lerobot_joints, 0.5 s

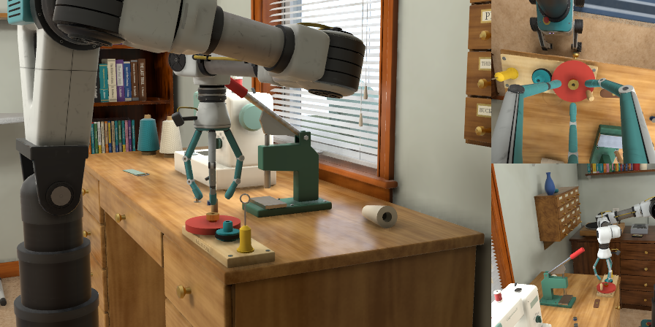R joints 79 10 -93 121 76 -92 49, 375 126 95, 0 0 -100, 46 89 0, 56, tips 0 -35 199, 30 17 199, -30 17 199. Torso joints 344. Base. Camera -235 -1136 395, 47 87 -16, 88 -48 -1
{"j1.pos": 79.1, "j2.pos": 9.6, "j3.pos": -93.3, "j4.pos": 120.8, "j5.pos": 75.9, "j6.pos": -92.4, "j7.pos": 49.0, "grip.pos": 32, "thumb_x.pos": 0.0, "thumb_y.pos": -34.7, "thumb_z.pos": 199.3, "index_x.pos": 29.9, "index_y.pos": 17.2, "index_z.pos": 199.2, "middle_x.pos": -29.8, "middle_y.pos": 17.1, "middle_z.pos": 199.0, "t1.pos": 343.7, "forward.pos": 0.0, "left.pos": 0.0, "turn_left.pos": 0.0}

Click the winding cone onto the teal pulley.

{"j1.pos": 82.6, "j2.pos": 4.7, "j3.pos": -92.7, "j4.pos": 106.0, "j5.pos": 74.4, "j6.pos": -93.4, "j7.pos": 51.3, "grip.pos": 40, "thumb_x.pos": 0.0, "thumb_y.pos": -41.8, "thumb_z.pos": 199.3, "index_x.pos": 35.5, "index_y.pos": 20.8, "index_z.pos": 199.2, "middle_x.pos": -36.3, "middle_y.pos": 20.9, "middle_z.pos": 199.0, "t1.pos": 344.2, "forward.pos": 0.0, "left.pos": 0.1, "turn_left.pos": 0.0}
